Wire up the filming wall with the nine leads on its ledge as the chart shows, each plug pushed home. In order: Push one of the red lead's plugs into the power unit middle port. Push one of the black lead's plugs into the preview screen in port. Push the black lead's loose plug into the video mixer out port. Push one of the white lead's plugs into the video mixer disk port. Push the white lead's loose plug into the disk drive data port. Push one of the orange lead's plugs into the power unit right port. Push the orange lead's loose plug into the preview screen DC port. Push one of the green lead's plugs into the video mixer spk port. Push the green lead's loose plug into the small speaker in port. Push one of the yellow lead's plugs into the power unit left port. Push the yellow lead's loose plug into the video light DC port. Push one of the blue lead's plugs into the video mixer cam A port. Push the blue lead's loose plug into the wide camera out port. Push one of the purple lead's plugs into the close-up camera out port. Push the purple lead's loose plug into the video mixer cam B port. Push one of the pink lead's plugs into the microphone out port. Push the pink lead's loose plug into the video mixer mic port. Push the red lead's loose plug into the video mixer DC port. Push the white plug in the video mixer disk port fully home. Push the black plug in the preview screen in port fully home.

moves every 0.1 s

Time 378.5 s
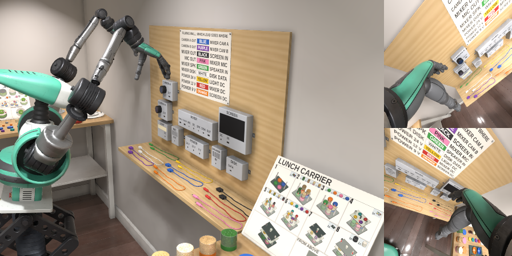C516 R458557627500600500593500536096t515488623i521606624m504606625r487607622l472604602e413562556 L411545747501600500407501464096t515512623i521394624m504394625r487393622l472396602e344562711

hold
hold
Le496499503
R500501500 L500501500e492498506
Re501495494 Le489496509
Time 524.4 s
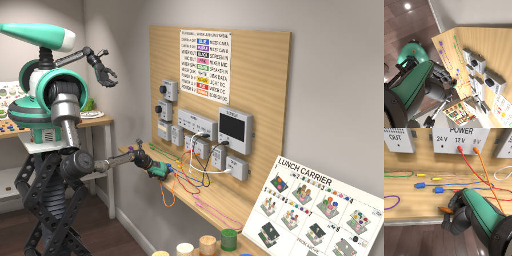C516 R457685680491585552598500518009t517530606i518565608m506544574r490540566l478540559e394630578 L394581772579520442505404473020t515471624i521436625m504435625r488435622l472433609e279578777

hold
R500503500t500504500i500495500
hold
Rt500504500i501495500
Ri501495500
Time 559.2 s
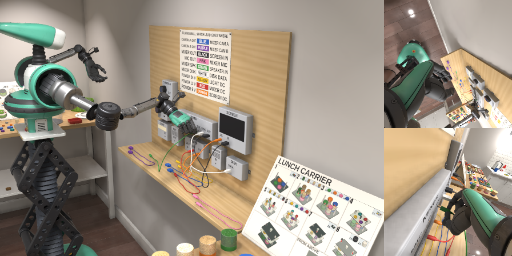C516 R498632679544590504550480416000t518536606i519556608m507545562r490543556l478542551e412597631 L370581814579520442505404473020t515471624i521436625m504435625r488435622l472433609e256578818

R503494502
R503494503
R504496503501501499500
R505497504501502499500e503497505
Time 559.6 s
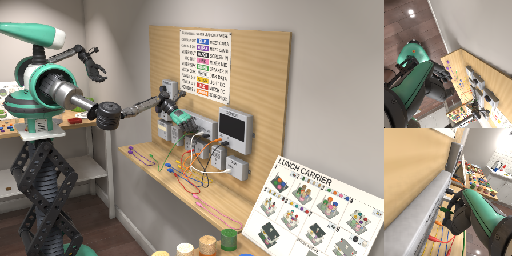C516 R499631680544590504549480415000t517536606i519556608m507545562r490543556l478542551e413597632 L370581813579520442505404473020t515471624i521436625m504435625r488435622l472433609e256578819

R505498504500503499500
R505497504
R506498504501502499500
R507499505501502499500
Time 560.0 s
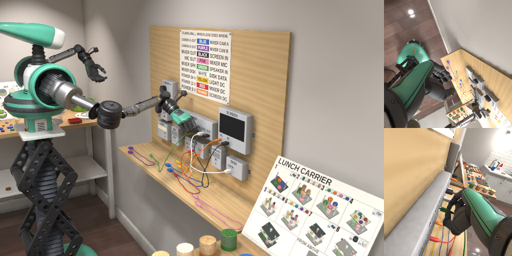C516 R500631680544590503546480414000t516536606i519556608m507545562r490543556l478542551e414597634 L370581813579520442505404473020t515471624i521436625m504435625r488435622l472433609e256578818

R508499505
R509498505
R509499505
R507499505
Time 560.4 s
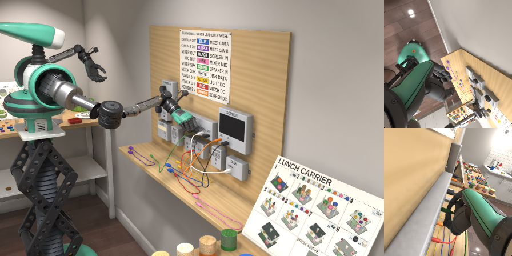C516 R501631681545589502545480413000t515536606i518556608m507545562r490543556l478542551e414597636 L370581813579520442505404473020t515471624i521436625m504435625r488435622l472433609e256578818

R507499505t505522485
hold
hold
hold
